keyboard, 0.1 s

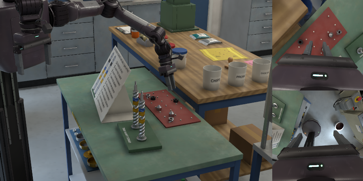R -342 456 1254, 0 100 0, -58 0 -82, 110. L 184 801 1876, 23 93 -29, -49 -15 -86, 34. Base. Camera 924, 0 40 92, 100 0 0

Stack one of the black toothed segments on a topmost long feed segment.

L> d7 f7 w15 e2 l3
